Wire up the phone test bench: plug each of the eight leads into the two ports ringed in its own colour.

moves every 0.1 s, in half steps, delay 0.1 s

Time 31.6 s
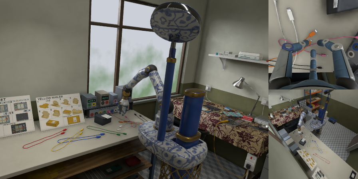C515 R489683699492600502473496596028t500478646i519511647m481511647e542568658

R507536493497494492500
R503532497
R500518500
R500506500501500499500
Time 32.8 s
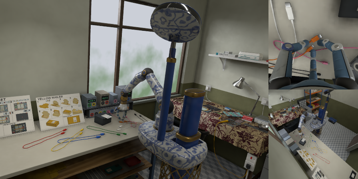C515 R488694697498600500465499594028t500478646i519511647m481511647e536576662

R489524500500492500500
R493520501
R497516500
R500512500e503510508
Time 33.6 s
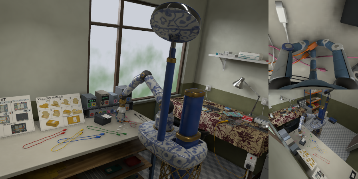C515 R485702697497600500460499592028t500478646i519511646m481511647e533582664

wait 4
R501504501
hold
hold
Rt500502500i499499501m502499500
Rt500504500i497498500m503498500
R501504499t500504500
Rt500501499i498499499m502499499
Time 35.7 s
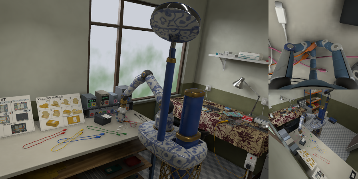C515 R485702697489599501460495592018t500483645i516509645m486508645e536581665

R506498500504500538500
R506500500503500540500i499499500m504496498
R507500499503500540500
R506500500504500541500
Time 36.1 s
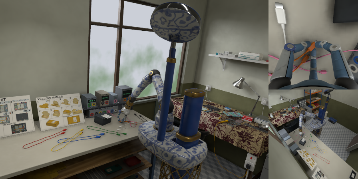C515 R486701697462592504464481591015t500483645i512507644m487509645e552579671

R504500499504500541500t500503499i501500500m504495497
R506500500504500541500
R504502499504500541500i501500501m503494498
R504502499504500541500
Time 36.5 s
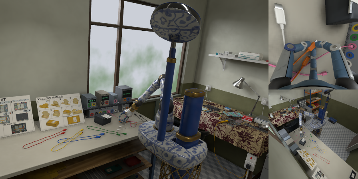C515 R487701697437577507471469590015t500483645i513507644m487508645e574589679

R504500499504500541500i498499499
R504500499504500541500
R503500500504500538500
R501502501503500525500
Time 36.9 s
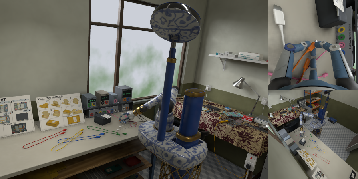C515 R487701697418557509481459589014t500483645i512506644m488508645e599613681

Rt500504499i500501501m502494498
hold
Rt500505498i499500500
hold
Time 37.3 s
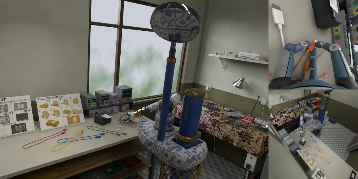C515 R487701697414550509484457589014t500483646i512507644m488508645e608626679

Rt500503498m501495498
Rt500502499i501500500
Rt500504499
R500500500t500506498i498498499m502493498
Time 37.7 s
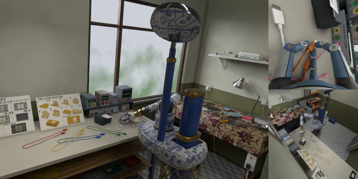C515 R487701697414550509484457589014t500483646i511507644m488508645e608626679

R500498500t500508497i496497498m504492497
Rt500511495i491495495m508489494
Rt500512494i491495494m511487492
Rt500508496i498499499m506490495
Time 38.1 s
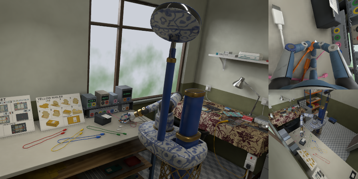C515 R487700697414550509484457589009t500484646i506503641m488508645e608626678

Rt500506497i504503503m504490496
R500498500t500507496i503502503m506489495
R500494500t500508496i499500500m506490495
R500490500t500505498i502501501m502493498
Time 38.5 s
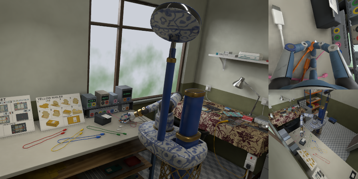C515 R487700697414550509484457589010t500484645i507504642m488508645e608626678

R500486500
R500482500
R500478500
R500478500
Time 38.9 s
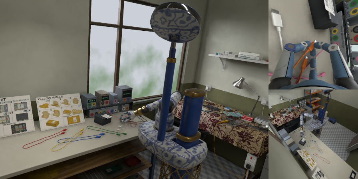C515 R487697697414550509484457589012t500483646i509505643m486507646e608623678

R500478500
R500482500
hold
hold
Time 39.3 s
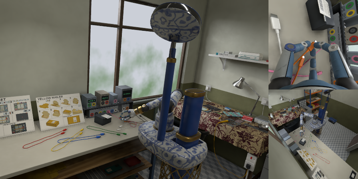C515 R487693697414550509484457589013t500483646i509505643m486507646e608619678

hold
R507494513500506500500
R514490528500512497500
R523486545500518494500
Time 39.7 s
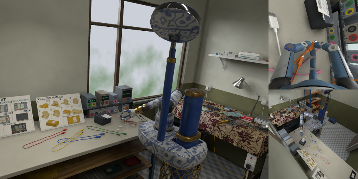C515 R488692699414550512487457589013t500483646i509505643m486507646e609618678

R528482562499524493500
R534480573497528492500
R537482579496530490500m505495497
R540488582496532490500m506494496
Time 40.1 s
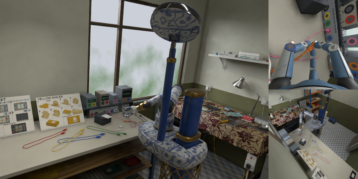C515 R495688713421555526501459591013t500483646i509505643m486507646e607607677

R541494583496534490500t500507496i498499498m507493495
R540500585496534490500t500508496i496498497m509492494
R538504586494534489500t500510496i495497497m510491494
R538510583494534492500t500511495i495497497m511490493
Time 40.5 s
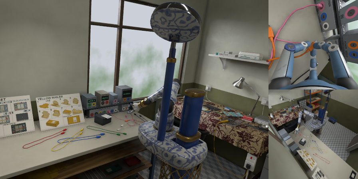C515 R504688732433561541520462590010t500484645i507504641m487507645e600596677

R537514582494532492500t500512494i495497497m513488491
R531518579494530492500i497498498
R520520574496526493500i498499499
R503516562497518494500i499499500
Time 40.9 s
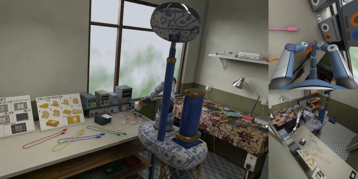C515 R511691750447567552538464585008t500484645i504503640m487507645e589592678

R489514551497510497500
R477510545
R473510541
R473506533t500508496i504503503m507489495
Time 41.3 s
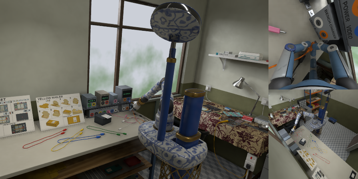C515 R509693761451568554543465583008t500484645i504502640m487508645e579596681

R479504524
R489502514
Ri499499499m508491494
Rt500505498i502501501m505494497
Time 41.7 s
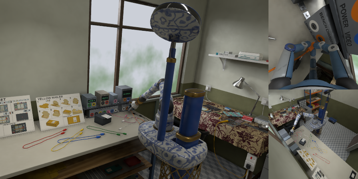C515 R505694766451568554543465583011t500484645i508505643m486507646e574599683

R500500497501500499500
hold
R500498500
hold
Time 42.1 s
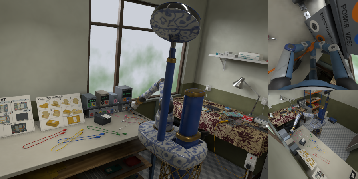C515 R505694765451568555543464583013t500484646i509506643m486508646e574599683

hold
R496500507494502497500
R493498513490506496500
R493496516489506497500t500506497i499499499
R494496514490506496500i500500499
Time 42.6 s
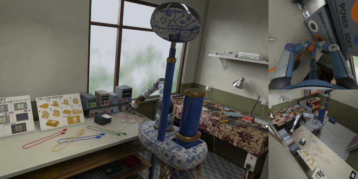C515 R504694767453571553544467583013t500484646i509506643m486508646e570598683

R497498508
Rm506493496
Ri501500501m505494497
R500498500
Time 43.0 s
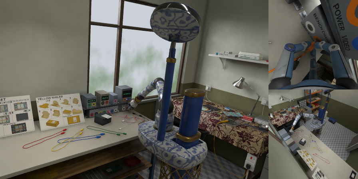C515 R504694769456574551546470584012t500484645i509505642m486508646e565598682

hold
hold
R499500504497500497500
R494500508494502494500
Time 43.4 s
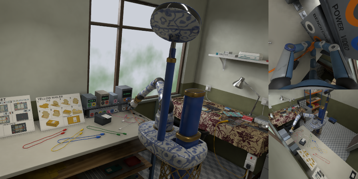C515 R504694769456574551546470584013t500484645i510506643m486508646e565598682

R493500507
R494498506
R496498507i501501500m506493496
R496500507t500507497i500501500m507491495
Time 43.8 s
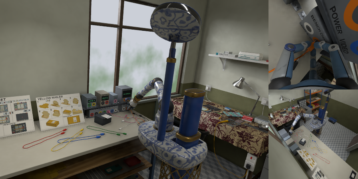C515 R503694770458576549546471584012t500484645i509505643m486508646e561598682

R496500507t500508496i500501500m509490494
Rt500510495i499501500m510489493
Rt499511494i498500499m512488491
R496502504t499513493i498500499m514488490
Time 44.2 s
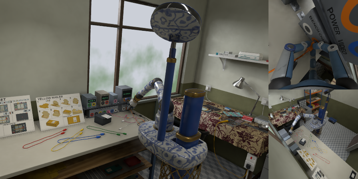C515 R502693771458576549546471584009t500484645i506503641m486507645e560599682

hold
Ri499501500
Rt499513494i500501501m513487491
hold
R497502506501498499500t499515492i498499499m516485488
R497504506504496499500t499516491i497499499m517485487
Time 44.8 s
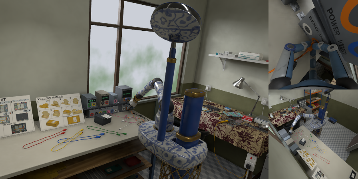C515 R502693771458576550546471584008t500484645i505502640m487506645e560599682

R497504506506494500500t499516491
R496504507507492501500t499516491i498500500
R496504507507492501500t499516491i499500500
R496504507t499517491
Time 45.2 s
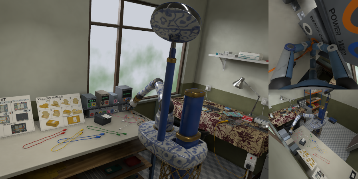C515 R502693771456574551543467584008t500484645i504502640m486506645e563600683

Rt499517491i500500501m518484487
R494504506500506500500
R493504504500512500500t499516491i500501501m518484486
R493504504501514499500
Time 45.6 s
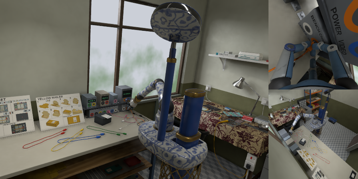C515 R502694771455573552541466584008t500484645i504502640m487506645e564600683

R493504504501512499500t499516491i501502502
Rt499517491
R496502507499500499500t499517490i502502502
R497502508499494499500t499517491
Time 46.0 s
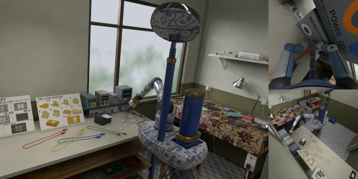C515 R502694771459572556549465580008t500484645i504502640m487506645e559598682

R497504508500492500500t499517491i503502503
Rt499516491
Rt499516491i504503503
Rt499517491m518483485
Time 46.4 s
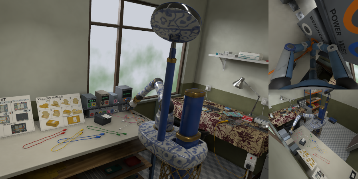C515 R502693771457572554545466582008t500484645i504502640m487506645e561599682

Rt499517490
Rt499522487i499500501m524481480
Rt499525484i495498498m527479476
R494504508t498525484m527479475
Rt498525484
R493504510t498525484i497498499
Rt498524484
Rt500521488i485492488m527486480
hold
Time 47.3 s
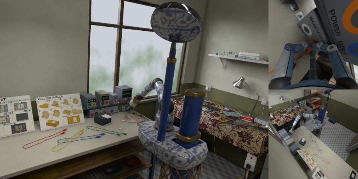C515 R502693771457572554545465582007t500484645i504502640m487506645e561599682

hold
Ri489494492m527485480
Rt500522487i493496496m526484479
Ri497498500m526483479
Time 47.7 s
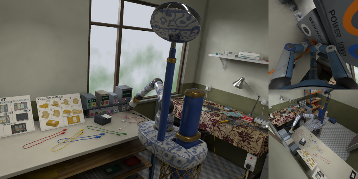C515 R501694772457573554545466582006t500484645i497498634m488507645e561600682

Ri500500503m526482479
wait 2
R493500507i501501504m525481478
R493500510
R493500510t500523486i503502505m525480477
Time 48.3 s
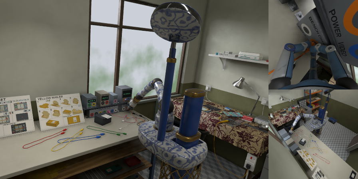C515 R501694772458573554545466582006t500484645i497498633m488507644e560600682

R492502511
Ri504503507m525479478
R490502513t500521488i495498498m526485481
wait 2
R496502504t500517491i497499498m521489486
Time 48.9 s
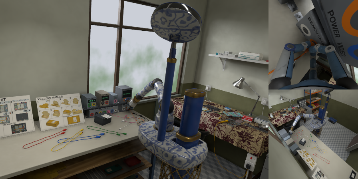C515 R501694772457573554545465582008t500484645i495497633m488507645e560600682

R501502499t500506497i499500499m507496496
R501502499t500499500i501500500m499499500
R501500499t500498500m498499500
R507496490t500498500i501500501m498500500
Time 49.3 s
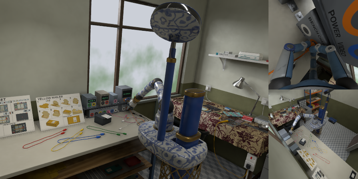C515 R501694772457573554545465582008t500483645i496498633m487508645e561599682

R513492482t500501499i500500501m500499499
R518484476t500498500i503502501m498500500
R521480473499498499500t500498500m498500500
R524470462497492497500t500497501i508504504m497502501
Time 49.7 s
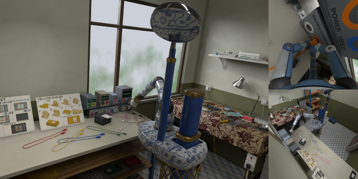C515 R504691768458573554545465582010t500481645i498498634m485508645e563596681

R524464448494484497500t500499501i513508508m497502501
R514466449493476496500t500499501i515509510
R501476459490470493500t500499501i513508508m498502501
R490484465490466490500i509505505
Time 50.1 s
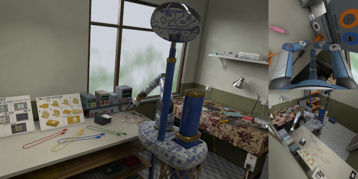C515 R508685758454576546533467588021t500479646i511506643m482510646e572587678

R490484467490464490500i506503502
R490484467493464490500t500499500i503502501
R490486467493466490500
R489488466493466490500i501501501e506504503
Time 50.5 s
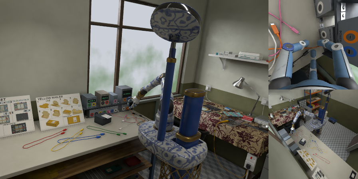C515 R506682750450582529507471595028t500478647i518510646m481511646e576586677

R489490466494466489500e503506503
R490492467494466489500
R489494466496466487500
R487496467496466487500
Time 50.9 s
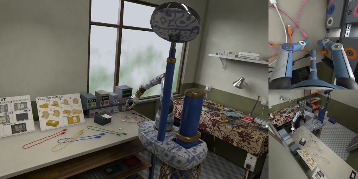C515 R504680743452587515484475595029t500477646i519511647m481511646e576586678

R486496466496466487500
R487498465499466487500
R489498466500466489500
R489498466499466487500
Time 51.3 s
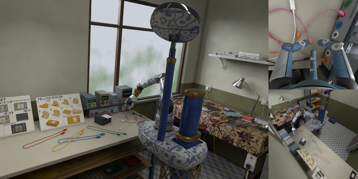C515 R501680734460592501455479587029t500477646i519511647m481511646e572586678

R489500466500468486500
R487500465501466487500
R489500466503466489500
R489500466504466487500
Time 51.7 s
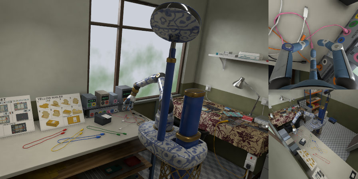C515 R499680728469595493435484575029t500477646i519511647m481511646e567586677

R487500465504466487500
R487500465504466487500
R489502466506468489500
R487504465506468489500
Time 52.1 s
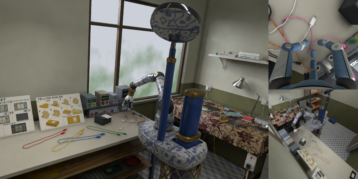C515 R496680719481598490416489552029t500477646i519511647m481511646e562584676

R487504462506466489500
R489504463507466490500
R490506465508466492500
R490506465508466492500e483490492
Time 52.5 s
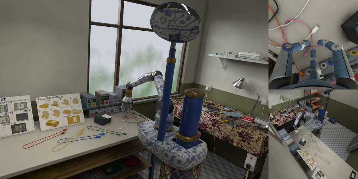C515 R494681711491599492405494529029t500477646i519511647m481511646e557582674

R489508466508468492500e483492492
R490518473508474494500
R493530479507482496500
R497536486503490497500
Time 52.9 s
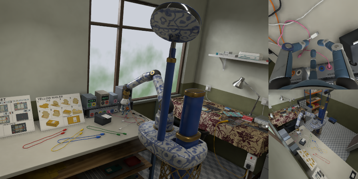C515 R492685705498600497400498508029t500477646i519511647m481511646e553580672

R497532494501496499500
R500518500
hold
hold
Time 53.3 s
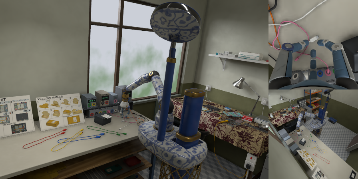C515 R492690704499600498400499505029t500477646i519511647m481511646e550582672

R500512500499498501500
R499526499
R499532499500496500500
R499532499500496500500
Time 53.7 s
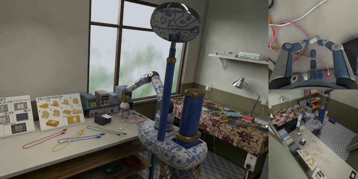C515 R491694704499600497400499503029t500477646i519511647m481511646e550584673

R499530499500496500500
R499528499
R500522497
R501516499
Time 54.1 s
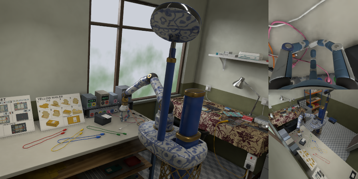C515 R491700703499600497400499501029t500477646i519511647m481511646e548588675

R500512500
R500512500
R500512500
hold
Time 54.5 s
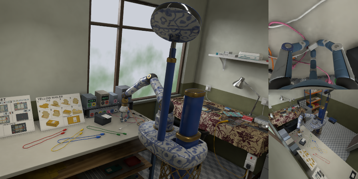C515 R491702703499600497400499501028t500478646i519511647m481511646e547589675

Rt500499501
Rt500499502
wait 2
Ri498498500m502499500
Rt500501500i497498499m502499499
R499510501t500505498i493496497m507496497
Ri493496497
